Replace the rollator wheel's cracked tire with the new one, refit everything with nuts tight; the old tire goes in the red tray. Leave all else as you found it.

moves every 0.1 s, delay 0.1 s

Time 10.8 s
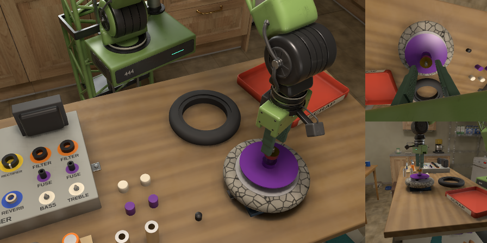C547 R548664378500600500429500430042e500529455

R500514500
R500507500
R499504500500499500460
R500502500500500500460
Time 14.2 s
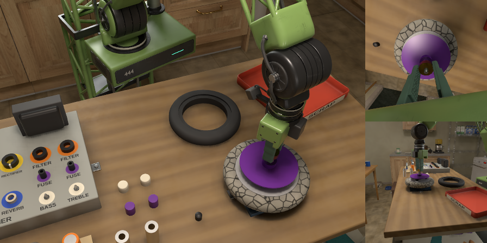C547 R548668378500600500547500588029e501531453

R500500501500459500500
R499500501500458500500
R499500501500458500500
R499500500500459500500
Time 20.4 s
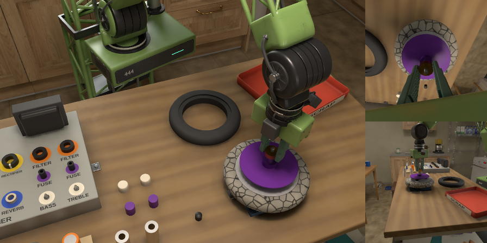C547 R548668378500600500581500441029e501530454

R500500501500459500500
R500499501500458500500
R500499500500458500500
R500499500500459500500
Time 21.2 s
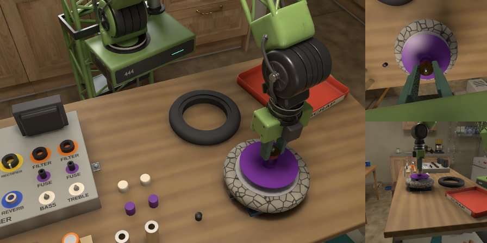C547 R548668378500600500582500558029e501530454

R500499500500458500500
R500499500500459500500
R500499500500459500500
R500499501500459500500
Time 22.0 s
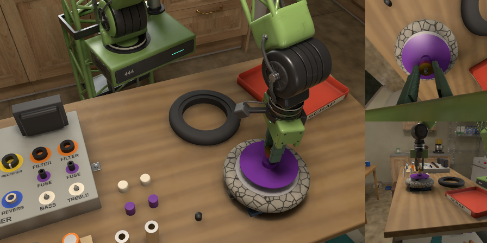C547 R548668378500600500471500596029e501530454

R500499500500459500500
R500499500500464500510
R500499500500479500509
hold
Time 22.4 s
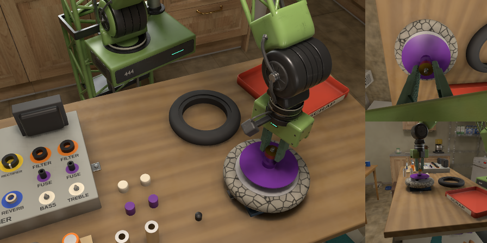C547 R548668378500600500425500566033e501530454

hold
R500501500500506500500
R500501501500521500500
R500500500500535500500
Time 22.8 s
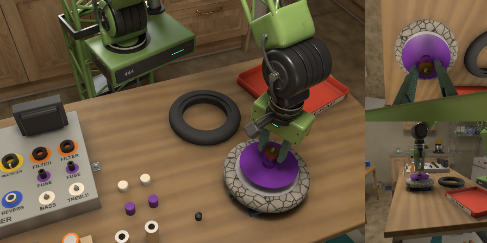C547 R548668378500600500429500570038e501530454

R500499500500540500500
R500500500500541500500
R500500500500541500500
R500500500500541500500
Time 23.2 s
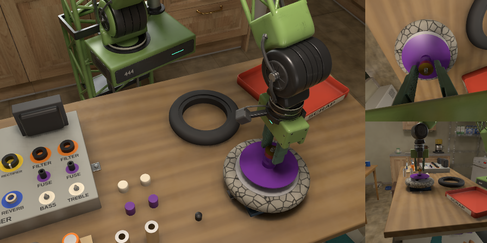C547 R548668379500600500481500598038e501530454

R500500500500542500500
R500500500500542500500
R500500500500541500500
R500500500500541500500
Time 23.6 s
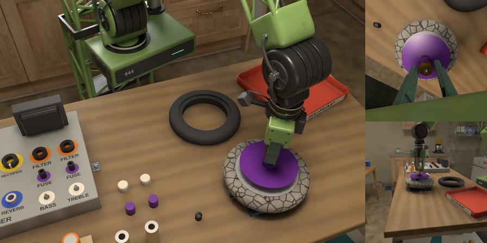C547 R548668378500600500542500591038e501530454

R500500500500541500500
R500500500500541500500
R500500500500541500500
R500500500500541500500
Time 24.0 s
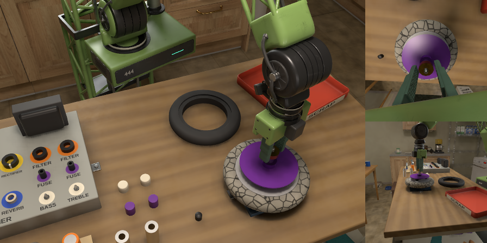C547 R548668378500600500587500550038e501530454

R500500500500541500500
R500500500500542500500
R500500500500542500500
R500500500500541500500
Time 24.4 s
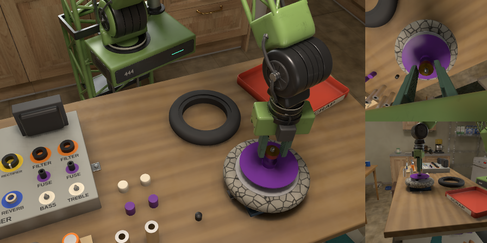C547 R548668378500600500599500489038e501530454

R500500500500541500500
R500500500500541500500
R500500500500541500500
R500500500500541500500
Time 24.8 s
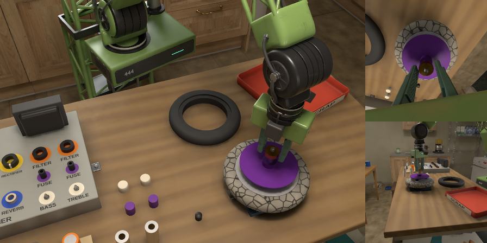C547 R548668378500600500575500433038e501530454

R500500500500541500500
R500500500500541500500
R500500500500541500500
R500500500500541500500
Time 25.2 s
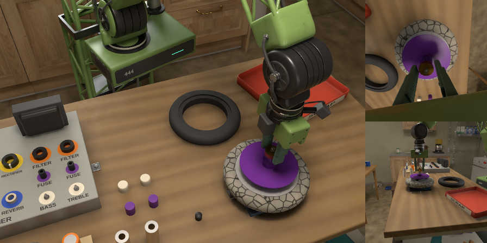C547 R548668378500600500522500402038e501531454

R500500500500542500500
R500500500499542500500
R500500500499541500500
R500500501500541500500
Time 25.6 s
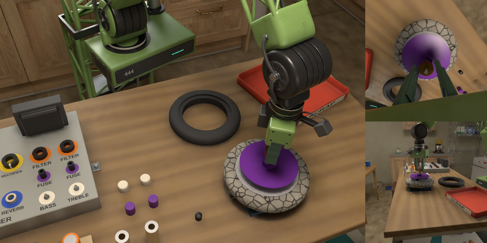C547 R548668378500600500460500408038e501530454

R500500500500533500462
R500500500500517500500
hold
R500500500
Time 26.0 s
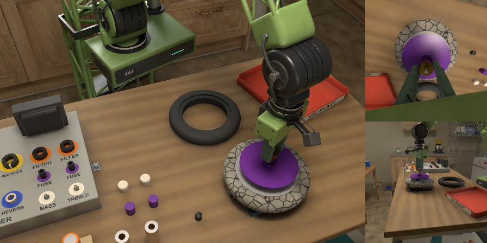C547 R548668378500600500429500430029e501530454

hold
hold
hold
hold
R500500500500483500500
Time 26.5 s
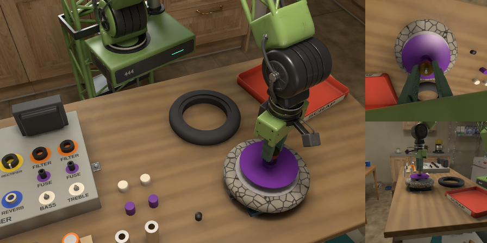C547 R548668378500600500429500430029e501530454

R500500500500465500500
R500500500500459500500
R500500500500459500500
R500500500500459500500
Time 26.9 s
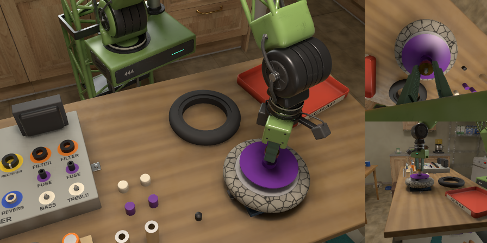C547 R548668378500600500478500403029e501530454

R500500500500459500500
R500500500500459500500
R500500500500458500500
R500500501500458500500
